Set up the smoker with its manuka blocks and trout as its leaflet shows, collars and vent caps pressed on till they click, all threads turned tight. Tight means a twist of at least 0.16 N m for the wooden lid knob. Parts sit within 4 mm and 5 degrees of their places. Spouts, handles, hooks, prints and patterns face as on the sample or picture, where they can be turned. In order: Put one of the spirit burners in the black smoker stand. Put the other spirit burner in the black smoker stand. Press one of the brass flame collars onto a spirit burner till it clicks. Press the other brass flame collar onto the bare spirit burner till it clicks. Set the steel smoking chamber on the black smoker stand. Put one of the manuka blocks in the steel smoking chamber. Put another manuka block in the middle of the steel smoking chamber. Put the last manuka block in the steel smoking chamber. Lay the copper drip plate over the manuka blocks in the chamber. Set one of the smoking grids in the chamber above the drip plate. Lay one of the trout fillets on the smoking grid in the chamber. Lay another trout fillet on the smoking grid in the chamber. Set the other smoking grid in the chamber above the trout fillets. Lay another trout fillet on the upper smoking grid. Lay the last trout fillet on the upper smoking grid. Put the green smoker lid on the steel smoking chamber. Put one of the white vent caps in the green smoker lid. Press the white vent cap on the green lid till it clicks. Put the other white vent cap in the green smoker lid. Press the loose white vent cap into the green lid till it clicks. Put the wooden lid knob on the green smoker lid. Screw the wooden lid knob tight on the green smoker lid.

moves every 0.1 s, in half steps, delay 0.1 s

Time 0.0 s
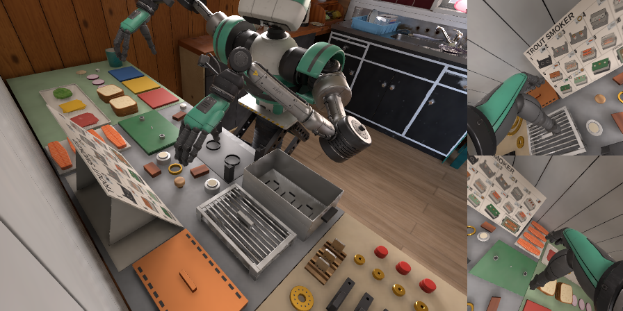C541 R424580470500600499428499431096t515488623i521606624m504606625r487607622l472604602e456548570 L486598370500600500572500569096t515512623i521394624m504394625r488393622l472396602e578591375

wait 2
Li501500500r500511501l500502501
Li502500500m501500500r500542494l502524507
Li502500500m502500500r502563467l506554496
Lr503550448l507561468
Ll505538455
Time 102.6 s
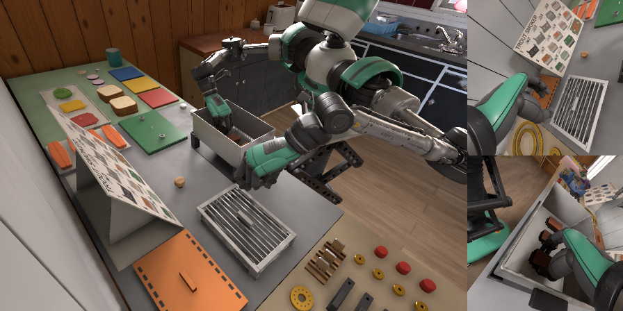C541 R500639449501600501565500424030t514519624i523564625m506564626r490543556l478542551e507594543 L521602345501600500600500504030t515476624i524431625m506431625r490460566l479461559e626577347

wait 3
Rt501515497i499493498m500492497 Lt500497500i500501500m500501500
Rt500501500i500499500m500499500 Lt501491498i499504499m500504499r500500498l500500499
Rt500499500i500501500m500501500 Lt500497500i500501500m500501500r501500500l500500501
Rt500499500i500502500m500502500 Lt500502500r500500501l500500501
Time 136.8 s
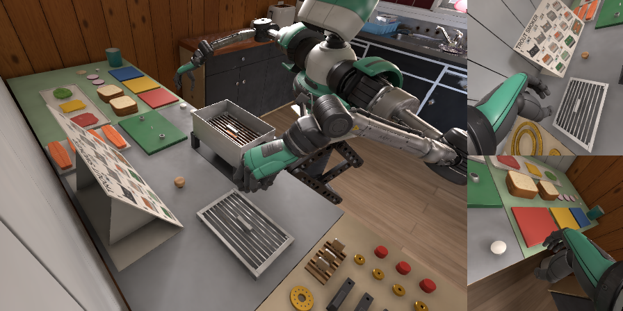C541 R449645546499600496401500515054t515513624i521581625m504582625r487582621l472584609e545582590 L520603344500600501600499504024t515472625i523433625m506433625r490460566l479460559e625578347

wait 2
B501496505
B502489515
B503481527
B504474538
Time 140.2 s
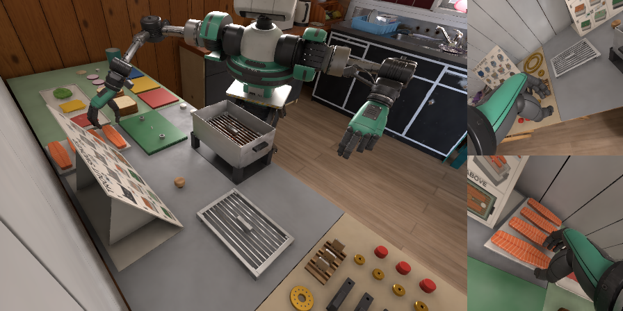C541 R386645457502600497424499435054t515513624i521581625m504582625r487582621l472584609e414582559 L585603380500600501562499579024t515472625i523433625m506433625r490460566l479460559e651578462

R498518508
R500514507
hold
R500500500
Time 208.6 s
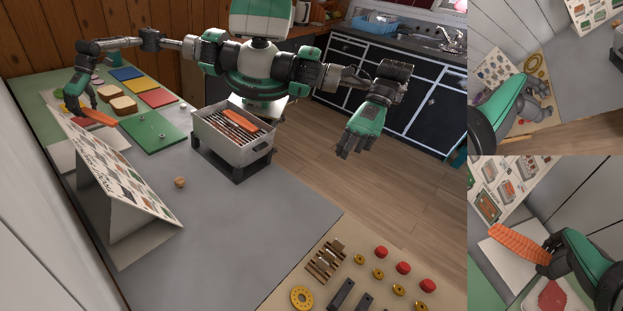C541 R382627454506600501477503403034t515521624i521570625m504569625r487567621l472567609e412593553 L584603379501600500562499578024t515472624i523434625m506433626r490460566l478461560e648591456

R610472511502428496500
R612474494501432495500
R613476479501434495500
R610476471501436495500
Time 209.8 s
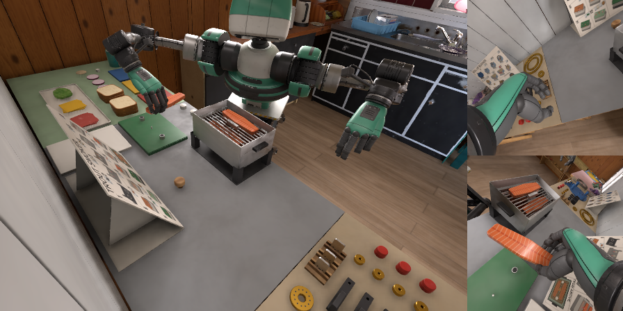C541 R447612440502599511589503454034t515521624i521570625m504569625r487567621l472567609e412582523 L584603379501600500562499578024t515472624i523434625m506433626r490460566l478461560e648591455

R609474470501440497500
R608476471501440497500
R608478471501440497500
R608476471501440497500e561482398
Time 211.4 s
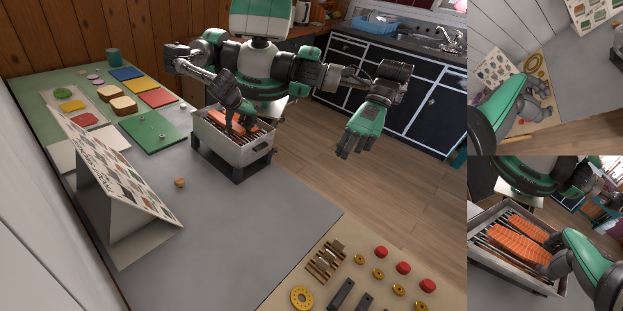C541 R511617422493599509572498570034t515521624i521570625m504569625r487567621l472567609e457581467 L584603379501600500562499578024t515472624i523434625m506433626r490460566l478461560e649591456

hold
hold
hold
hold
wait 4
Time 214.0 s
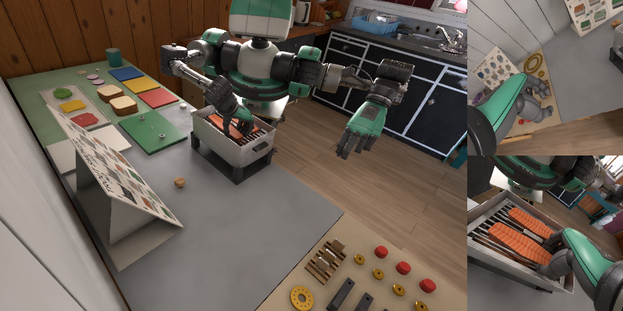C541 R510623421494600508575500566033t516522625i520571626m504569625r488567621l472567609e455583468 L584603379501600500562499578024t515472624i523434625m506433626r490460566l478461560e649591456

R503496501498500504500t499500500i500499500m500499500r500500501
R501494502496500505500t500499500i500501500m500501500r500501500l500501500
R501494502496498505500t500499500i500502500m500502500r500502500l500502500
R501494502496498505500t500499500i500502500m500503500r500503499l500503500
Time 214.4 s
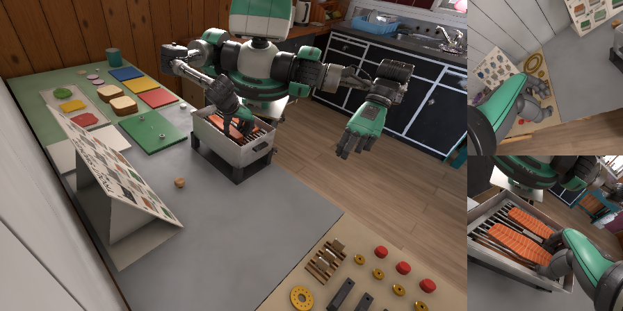C541 R510622421491599505575503566038t516519625i521573626m504571625r488568622l472568609e455582468 L584603379501600500562499578024t515472624i523434625m506433626r490460566l478461560e649591456

R501492502496500505500t500498500i500503500m500503500r500503500l500504500
R501484502t500496500i500505500m500505500r500508500l500510500
R500472500t499498499l500509500
R500462500i500502499m500503500r500506500
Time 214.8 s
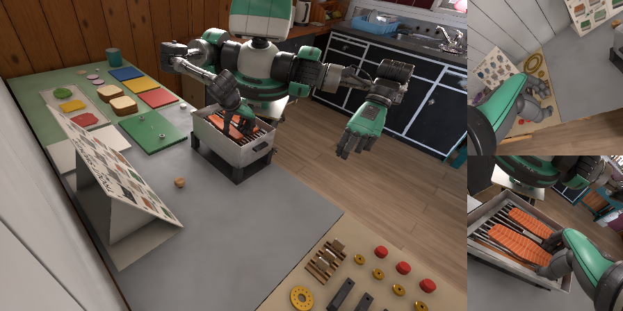C541 R510620421489599503575506566045t516516625i521577626m504575625r488574621l472576609e455580469 L584603379501600500562499578024t515472624i523434625m506433626r490460566l478461560e649591456

R500458500e510476501
R501462502
R501470502
R500482500
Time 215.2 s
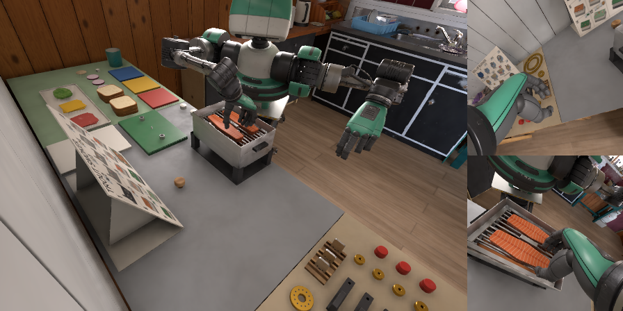C541 R510611421489599503575506566046t515516624i521578625m504577625r488578621l472579609e457576469 L584603379501600500562499578024t515472624i523434625m506433626r490460566l478461560e649591456

hold
hold
hold
hold
hold
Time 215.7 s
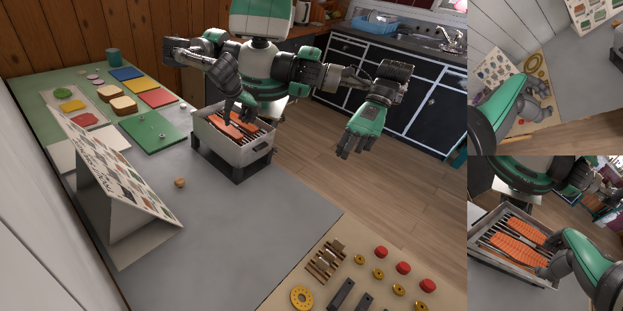C541 R510610421489599503575506566046t515516624i521578625m504577625r488578621l472579609e457576469 L584603379501600500562499578024t515472624i523434625m506433626r490460566l478461560e649591456

hold
Rt500499501i500501501
Rt500493502i501508502m500505501r500494498l500499500
Rt500484502i502517502m501515502r500478488l503484497
Rt500477499i503523499m502523501r502463464l506464482
Rt500480497i502518497m502523499r502470456l507462460
Rt500488497i501510497r502487461l505480457
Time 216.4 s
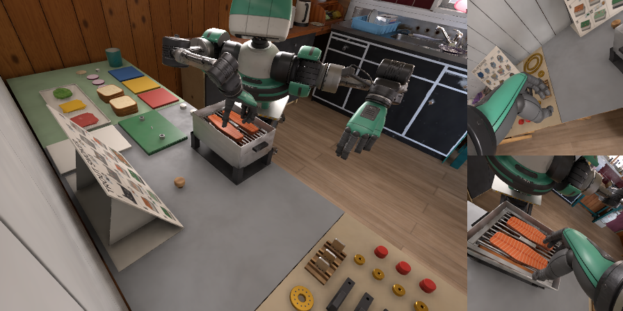C541 R510610421489599503575506566086t515496625i523600626m506596627r489545596l475550598e457576469 L584603379501600500562499578024t515472624i523434625m506433626r490460566l478461560e649591456

Rl501496474
Rl500501489
Rm500501500l500500496
Rr500501499l500501497
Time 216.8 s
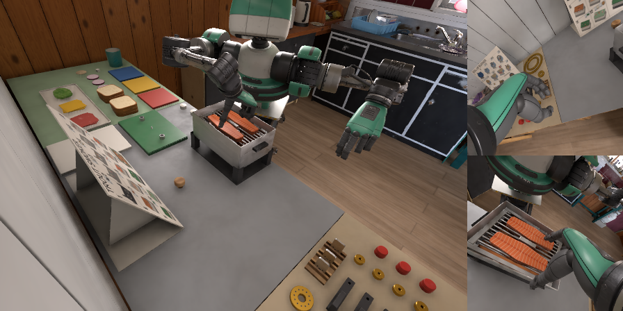C541 R510610421489599503575506566096t515488623i523602626m506606625r490540567l479539562e457576469 L584603379501600500562499578024t515472624i523434625m506433626r490460566l478461560e649591456

Rl500500499
Rl500500499
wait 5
R497478502500502500500t500509502i500498500m500495500 L477506500t500506500i500494500m500495499
R485460502498508501500t500515502i500492500m500489500 L451512498500502500500t500509500i500491500m500491499
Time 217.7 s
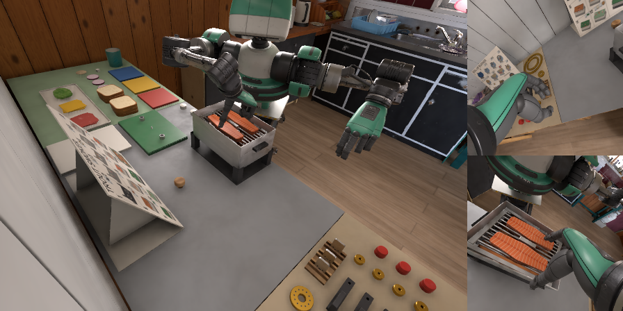C541 R510610421489599503575506566096t515488623i523601626m506606625r490540566l479539560e457575469 L584603379501600500562499578024t515473624i523434625m506433626r490460566l478461560e648591455

R453476502497528499500t500515501i500492499m500488500 L423520498m500492500
R420506502497548499500t500510500m500488500e413500545 L405524499
R400528502497558499500t500508499i501493499m500488500e397506561 L393528499
R397532501495560499500t500510500i501489500m500488500e401512568 L392526497
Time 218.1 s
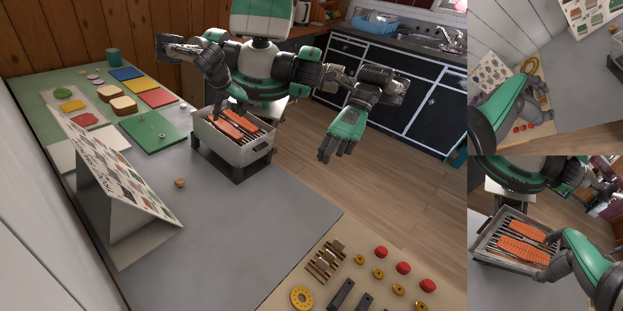C541 R499607421490599504589507546071t515505625i523592625m506591625r490540566l479539560e442574477 L567607379501600501563499578041t515481624i523425625m506424625r490460566l478461560e642588447

R400536502496560498500t500512500i500488500m500488500e408522573 L397530497500502500500
R403534503497560499500t500501500i500497500m500497500e421518575 L397526497
R401536504496560500500t501514498i499494499m500493498r500500498l500500499e431516577 L398528499
R401536504496558500500t500499500i500498500m500497500r500499500l501500500e439520579 L395528498498502501500
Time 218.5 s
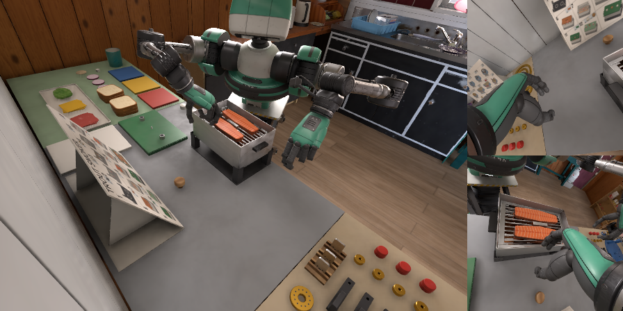C541 R478615422493600506600507504051t515514625i524581625m506580625r490541566l479539559e425578493 L545613378501600501564499577042t515481624i523425625m506424625r490460566l478461560e631585436

R401534504495558499500t500502500i500495500m500496500e448516578 L395526498
R403538503495560499500t501517496i500490499m500491498r500500499l500500499e456518576 L396528500
R402536501496560500500t500501500i500498500m500499500r500501500l500500501e464516574 L396528500
R400534502496560500500l500500501e471516570 L395526502498502501500
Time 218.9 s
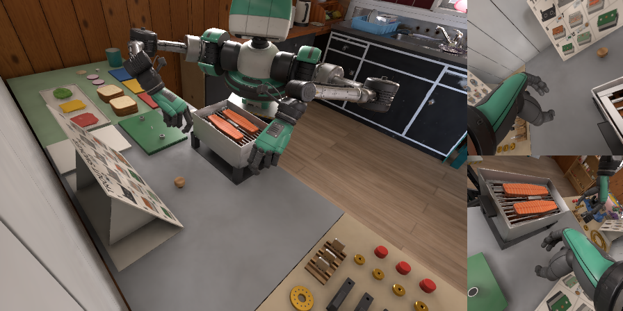C541 R457623422496600505592506461030t516527623i523572625m506572624r490540565l479539559e416582509 L523619378501600501565499576042t515481624i523425625m506424625r490460566l478461560e615583426

R401536504497560499500r500500501l500500501e476516567 L397530506
R403536503497558499500 L398528510
R403536503496558500500 L398530515
R403534503496560500500 L398528519500502500500e411500486
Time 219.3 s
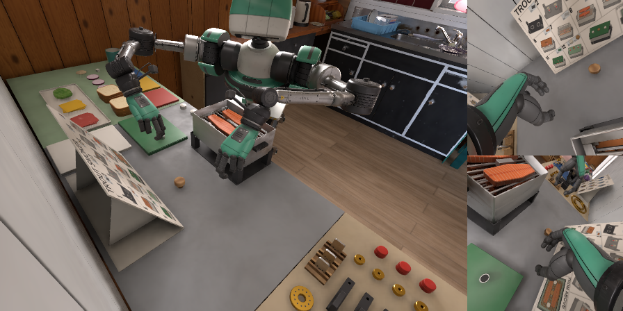C541 R436630423498600504567504426041t515519624i524575625m506575625r490540566l479539560e411586521 L501626379501600500565499576042t515481624i523425625m506424625r490460566l478461560e597584420

R404534505496560500500 L400528523e410500492
R407532503496556500500 L400526527e411502498
R426528503496544500500 L400530530499502503500
R447518500497532502500 L400528530
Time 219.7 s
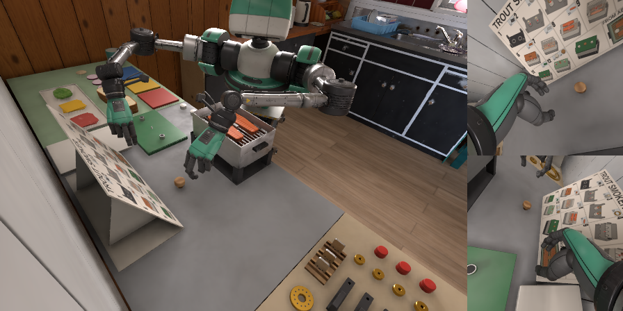C541 R414638423500600501528501404042t515519624i524575625m506575625r490540566l479539560e410588529 L477633385501600501566499575042t515481624i523425625m506424625r490460566l478461560e578585419

R473510502498516501500 L402528531
L402526531
L402526531e402512531
R502498499 L406526529498502501500
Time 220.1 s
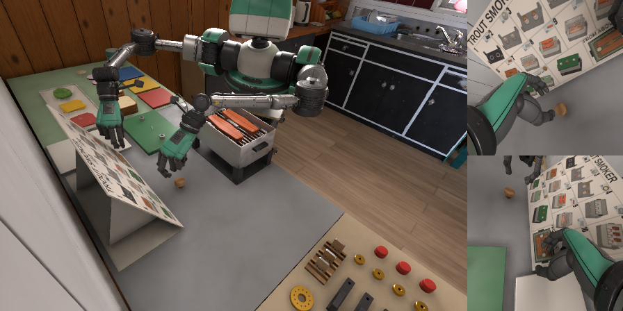C541 R411639423500600500521500402042t515519624i524575625m506575625r490540566l479539560e410589530 L459638391501600501567499574042t515481624i523425625m506424625r490460566l478461560e557588424

L423520523
L447514516e444526527
L474508508e471522514
L494502501500500500500
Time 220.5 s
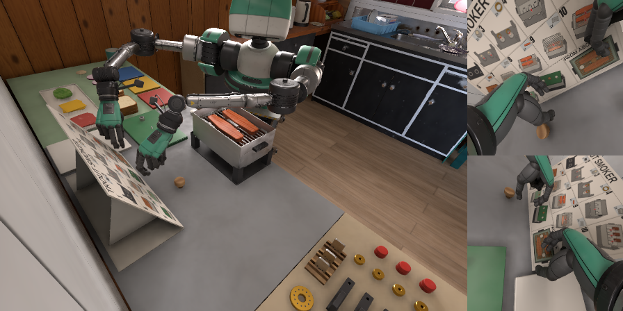C541 R411639423500600500521500402042t515519624i524575625m506575625r490540566l479539560e410589530 L444642396501600500567499574042t515481624i523425625m506424625r490460566l478461560e545593430

L502498499
hold
B500500499
B498504493
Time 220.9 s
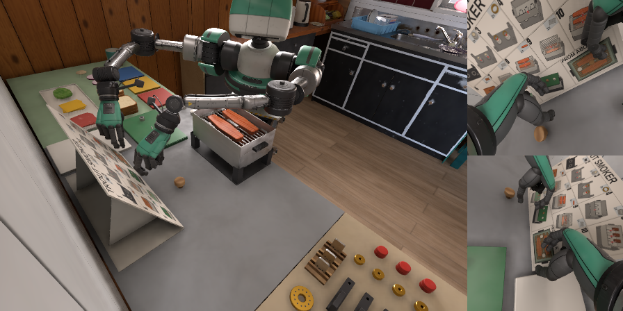C541 R411639423500600500521500402042t515519624i524575625m506575625r490540566l479539560e410589530 L444642396501600500567499574042t515481624i523425625m506424625r490460566l478461560e545593430

B495512480
B491522465
B488531452
B486538442
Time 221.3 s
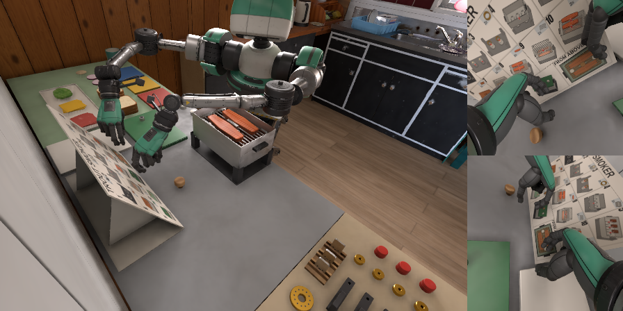C541 R410640433500600500514500401042t515519624i524575625m506575625r490540566l479539560e419589541 L441642403501600500573499569042t515481624i523425625m506424625r490460566l478461560e545593430

B485543433
B484547426
B483549423
B483548423
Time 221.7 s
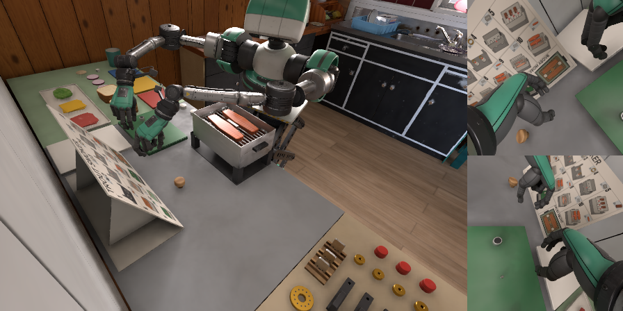C541 R413639459500600500494500400042t515519624i524575625m506575625r490540566l479539560e445589564 L438642423501600500585499553042t515481624i523425625m506424625r490460566l478461560e544593429

B484546427
B485543432
B487537441
B489530452
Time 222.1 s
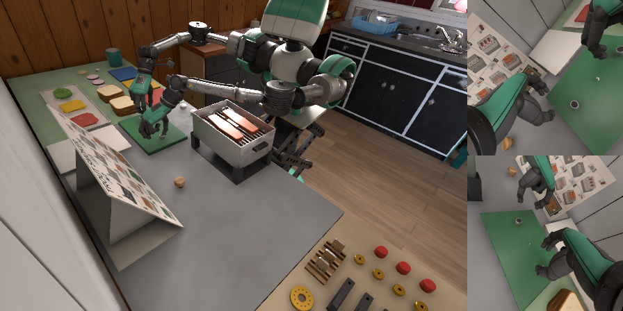C541 R421639485500600500474500403042t515519624i524575625m506575625r490540566l479539560e472589581 L438642445501600500594499534042t515481624i523425625m506424625r490460566l478461560e543593429

B491522465
B494513479
hold
hold
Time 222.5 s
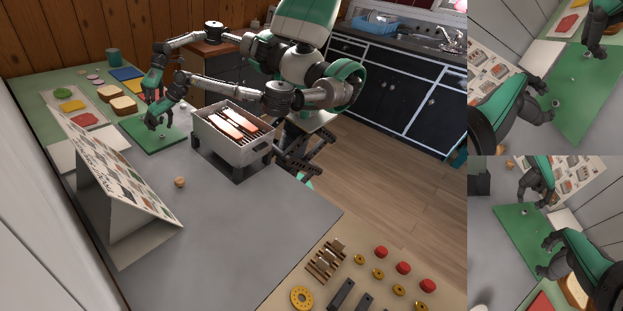C541 R427639495500600500465500406042t515519624i524575625m506575625r490540566l479539560e483589585 L440642454501600500597499526042t515481624i523425625m506424625r490460566l478461560e543593428

hold
hold
hold
R486506487 L503506498
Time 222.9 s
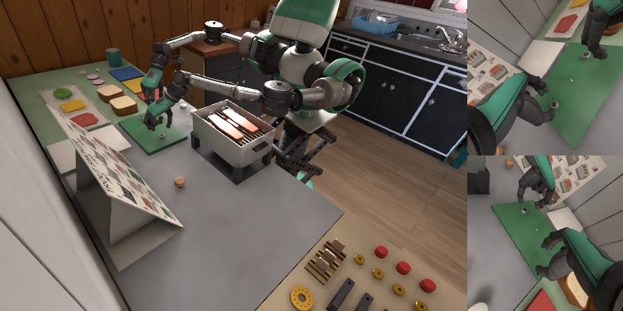C541 R426639495500600500465500406042t515519624i524575625m506575625r490540566l479539560e483589585 L439642454501600500597499526042t515481624i523425625m506424625r490460566l478461560e543593429

R464516474 L501518497
R444528458 L500524496
R435532452500502500500 L500520496
R446526457 L501512497
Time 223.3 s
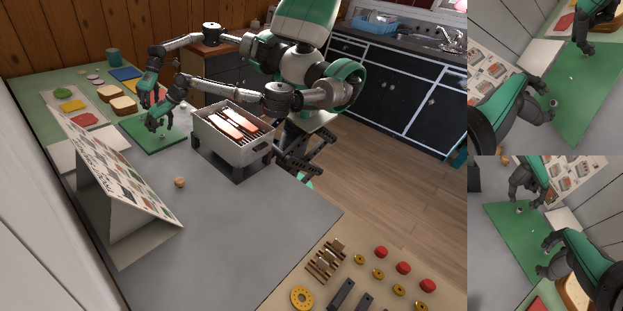C541 R418643489501600500465500406042t515519624i524575625m506575625r490540566l479539560e477590573 L439646453501600500597499526042t515481624i523425625m506424625r490460566l478461560e543595428

R460518470
R479508484
hold
hold
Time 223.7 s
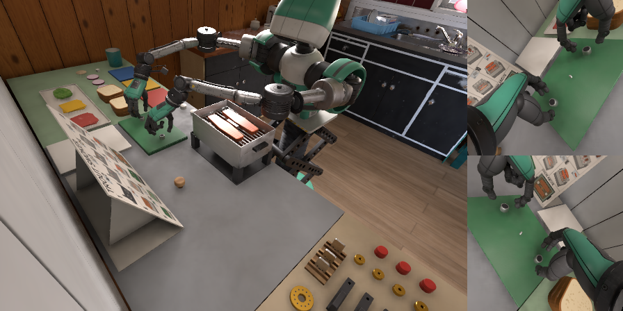C541 R410647483501600500465500406042t515519624i524575625m506575625r490540566l479539560e475592566 L439647453501600500597499526042t515481624i523425625m506424625r490460566l478461560e543595428

hold
hold
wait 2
R497506502 L501510502
R496514505 L501522502499498503500
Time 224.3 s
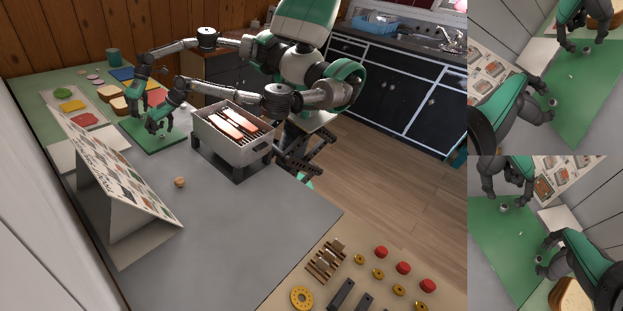C541 R410647483500600500465500406042t515519624i524575625m506575625r490540566l479539560e475592566 L439647453501600500597499526042t515481624i523425625m506424625r490460566l478461560e543596428

R497518502 L501532502
R500518500e499500498 L501532502
R502522499 L501520502
R503522501 L500506500
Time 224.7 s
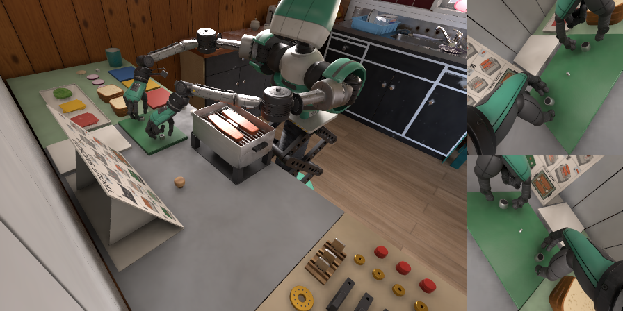C541 R410651484500600500465500406042t515519624i524575625m506575625r490540566l479539560e475593566 L439653454500600500596500527042t515481624i523425625m506424625r490460566l478461560e543599428

R500514500
hold
hold
hold
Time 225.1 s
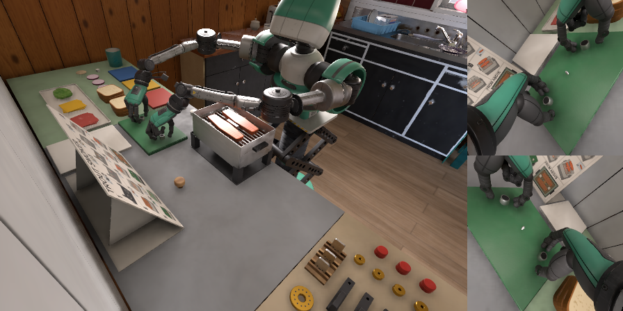C541 R410653484500600500465500406042t515519624i524575625m506575625r490540566l479539560e475594565 L439653453500600500596500527042t515481624i523425625m506424625r490460566l478461560e543599428

Rt500506500i500496500m500495500 Lt500496500i500504500m500505500
hold
Ri500496500 Lt500496500i500504500m500505500
Rt500505500i500496500m500495500 Lt500497500i500504500m500505500
Ri500496500 Lt500497500i500504500m500505500
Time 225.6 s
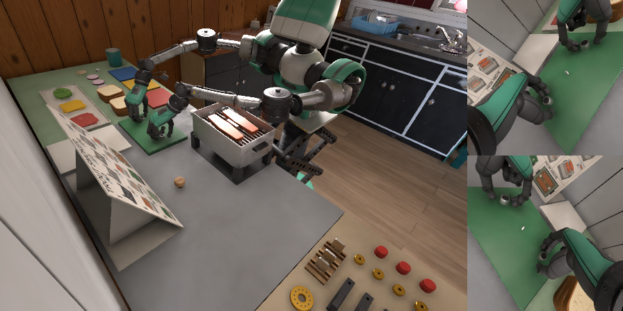C541 R410653484500600500465500406031t515524624i524571625m506569625r490540566l479539560e475593565 L439653454500600500596500527032t515477624i523430625m506431625r490460566l478461560e543599428

Rt500505500i500496500m500495500 Lt500497500i500504500m500505500
Rt500505500i500496500m500495500 Lt500497500i500504500m500505500
Rt500505500i500496500m500495500 Lt500497500i500504500m500505500
Rt500505500i500496500m500495500 Lt500497500i500504500m500505500
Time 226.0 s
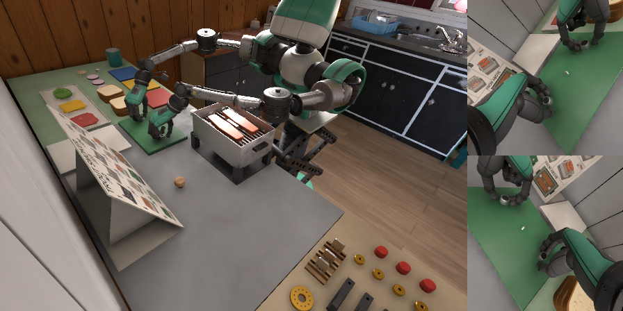C541 R410653484500600500465500406021t515529625i524565625m506563625r490540566l479539560e475593565 L439653454500600500596500527023t515473624i523435625m506436626r490460566l478461560e543599428

Rt500505500i500496500m500498500 Lt500497500i500504500m500500499
Rt500506500i500495500m500501500 Lt500496500i500504500m500499499
Rt500506498i500498499m500497499 Lt500496500i500504500
Rt501516494i499493497m500491496r500500497l500501498 Lt500501500i501500500
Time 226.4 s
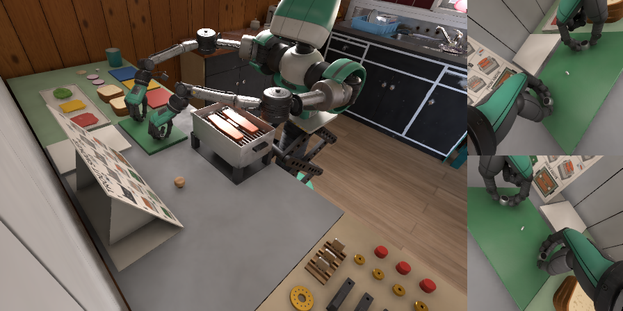C541 R410653484500600500465500406016t515532625i524563626m506563626r490540566l479539560e475593565 L439653454500600500596500527018t515470624i524438626m506437625r490460566l478461560e543599428

Rt502524490i498488496m499486494l501500497 Lt501493498i499503499m500504499r500500499l501500499
Rt502519493i498491497m499490496r500500497l501500497 Lt501487496i499506498m500507498r500500497l501500497
Ri498491497r500500497l501501497 Lt502485495i498508497m499507497
Rr500500497l501500497 Lt502483495i498509497m499507497r500500497l501499497
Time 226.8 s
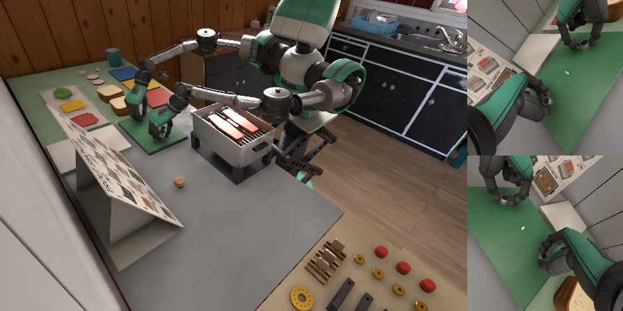C541 R410653484500600500465500406013t515533624i524563625m505561625r490540562l479540556e475594565 L439653454500600500596500527015t515469624i524439625m506438625r490460564l479461557e543599428

Rr500500497l500500498 Lm499508497r500500497l501499497
Rm500490496r500500497l500500498 Lt502483495i499510497m500508497
Lr500500497l500500498
Rr500501497l500501498 Ll500500498
Lr500499497l500500498
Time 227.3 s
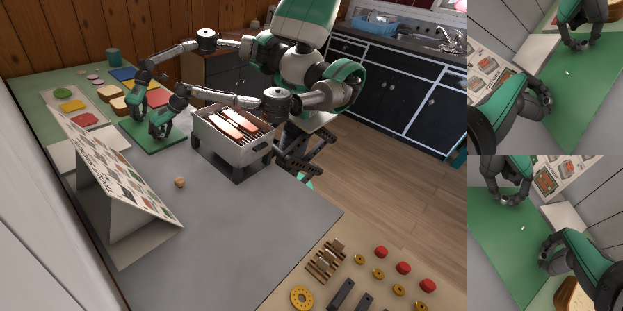C541 R410653484500600500465500406014t515533624i524563625m505561625r491540559l479540553e475594565 L439653453500600500596500527014t515468624i524439625m506439624r490460560l479460554e543599428

hold
Rr499501499l500501499 Lr500499498l500499499
hold
L501498502
Ri498490497r500502499 Lr500499499l500499499
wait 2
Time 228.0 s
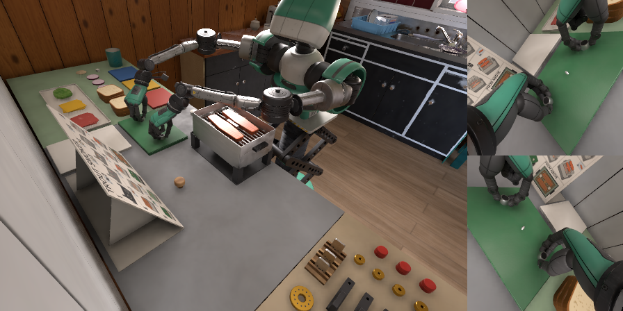C541 R410653484500600500465500406014t515533624i523562625m506561625r490543556l478542551e475594565 L439653454500600500596500527014t515468624i524439625m506439624r490457556l478458551e543599428

Lr499499499
hold
Rt502520493
hold
Rt502521492i499489496
Rm500489495
Rt502522492i498489496
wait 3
Lt501491498i499505499m500504499
Lt501500500i500501500m500501500
Lt500501500i500499500m500499500
Rt502523491 Lt500501500i500498500m500498500
Lt500501500i500498500m500498500
Rt503524491i498488496m500488495 Lt500502500i500497500m500497500
Lt500504500i500497500m500496500
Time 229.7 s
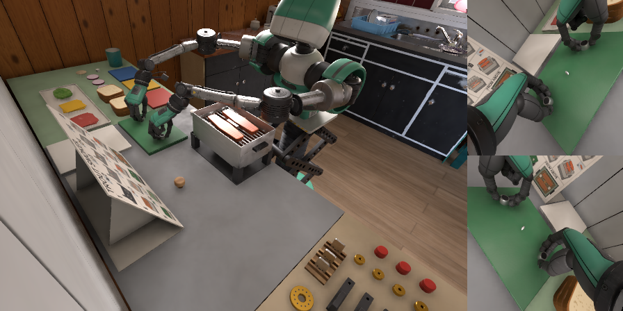C541 R410653484500600500465500406013t515533624i523562625m506561625r490543556l478542551e475594565 L439653454500600500596500527020t515471624i525436626m506436625r489457556l478458551e543598428

Rt503525490m500488494 Lt500503500i500496500r500501502l500501501
Ri498487496m500487494 Ll500501504
Rt502526489i498487495 Lt500501500i499498500m500499500r500502506l500501503
Lm500499500r500501504l501501505
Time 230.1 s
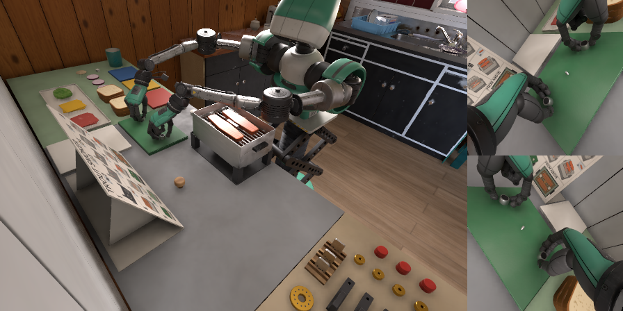C541 R410653484500600500465500406013t516533624i524562625m507561625r490543556l478542551e475594565 L439653454500600500596500527026t515474624i524432626m506433625r490459559l478460554e543598428

Ll501500503
Lr500500502l500500503
Ll500500502
Lr500500502
Lr500500502l501500501
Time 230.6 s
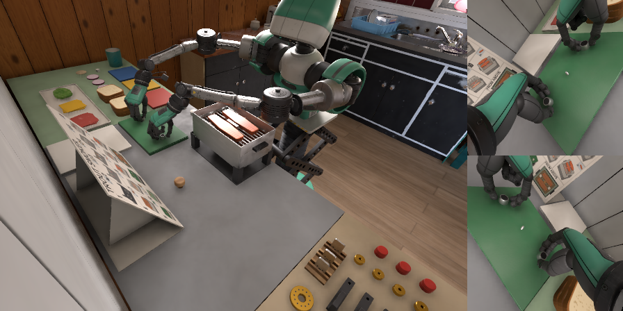C541 R410653484500600500465500406013t516533624i524562625m507561625r490543556l478542551e475594565 L439653454500600500596500527027t515474624i524432626m506432625r490459564l478460559e543598428

Lr500500502
Lt500495500i500506500m500504500r500500502l501501501
hold
Li500506499m500504500
Lt500501500i500506500m500504500
Li500505500m500504500
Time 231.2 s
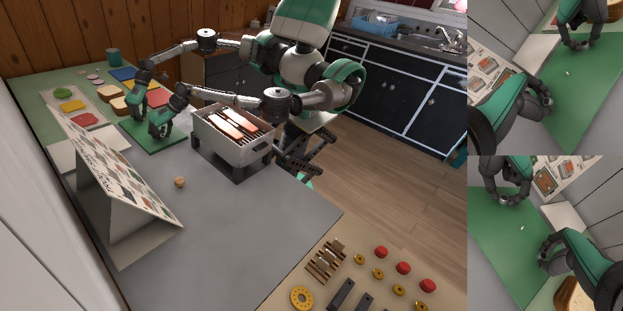C541 R410653484500600500465500406013t516533624i524562625m507561625r490543556l478542551e475594565 L439653454500600500596500527019t515471624i524438625m506436625r490459566l479461559e543598428

Li500499500m500504500
Li500498499m500505500
Lm500505500
Lt500493499i499505499m500502499
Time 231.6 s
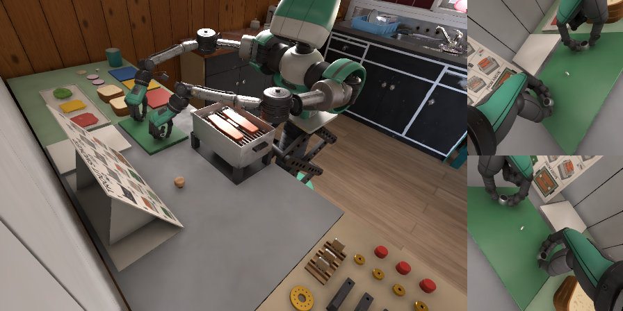C541 R410653484500600500465500406013t516533624i524562625m507561625r490543556l478542551e475594565 L439653454500600500596500527018t515473624i524438625m506441626r490459566l479461559e543598428

Lt501486496i499509498m500503497r500500497l500500498
Lt501485496m500504497l501500497
Lt501484495i499508498m500506497r500500497
Lt501482495i498509497m500507497r500500497l501499497
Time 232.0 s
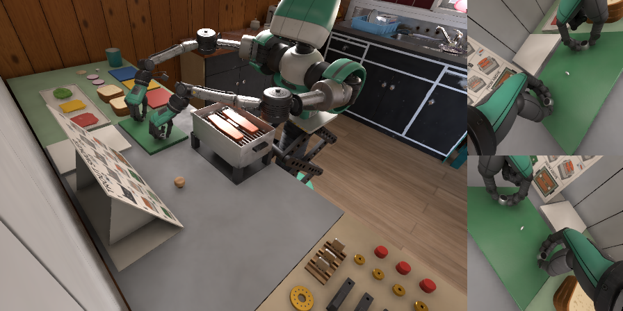C541 R410653484500600500465500406013t516533624i524562625m507561625r490543556l478542551e475594565 L439653454500600500596500527015t515470624i524441625m506441625r490460563l479461557e543599428

Lt502481494i498510496m499508496
Lr500500497l500500498
Li498510497r500499497l500500498
Lm500507497l500500498
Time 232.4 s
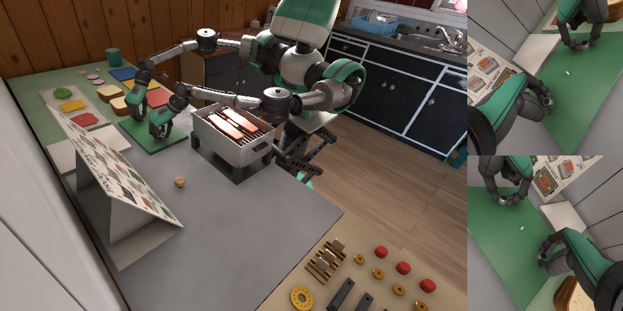C541 R410653484500600500465500406013t516533624i524562625m507561625r490543556l478542551e475594565 L439653454500600500596500527014t515470624i524441625m505442624r490459560l479460554e543599428

Lr500499497l500499498
hold
R502488499 L500488500
R500470500 L500470500i498510496r500499499l500499499
